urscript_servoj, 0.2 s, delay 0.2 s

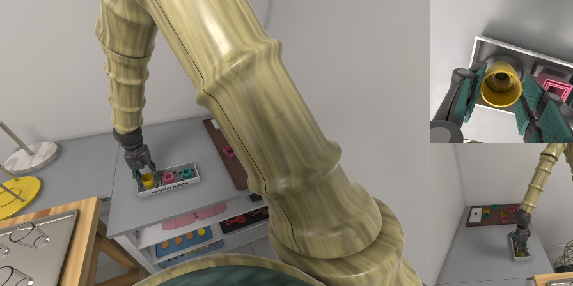R joints 141 -14 21 109 -6 -31 35, 649 51 911, -1 0 -100, -10 -100 0, 48. Torso joints 623. Base. Head -24 41. Camera 127 -35 1479, 69 -31 -66, -41 -91 0
servoj([2.4594, -0.2436, 0.3692, 1.8961, -0.0973, -0.5448, 0.6158])
rq_move(147)
set_torso([0.623])
set_base([0.000, 0.000, 0.0000])
set_head([-0.4176, 0.7152])

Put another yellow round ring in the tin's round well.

servoj([2.4461, -0.2492, 0.3650, 1.8929, -0.0975, -0.5338, 0.6162])
rq_move(156)
set_base([0.000, 0.000, 0.0001])
